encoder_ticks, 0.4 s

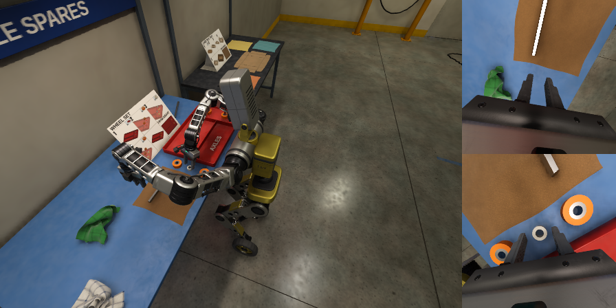R joints 105 3 -99 100 -83 66 28, 351 117 40, 9 23 -97, 93 -36 0, 51. L joints -23 126 30 86 -57 94 -76, 419 405 203, 0 0 -100, -100 0 0, 25. Torso joints 313. Base. Camera -159 777 1005, 24 -63 -74, -94 -35 0
3245,2077,919,3188,1102,2803,2367,51,1788,3484,2388,3024,1400,3121,1181,25,313,0,0,2048

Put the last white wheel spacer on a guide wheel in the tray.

3222,2069,895,3185,1073,2782,2375,51,1788,3484,2388,3024,1400,3121,1181,25,313,0,0,2048
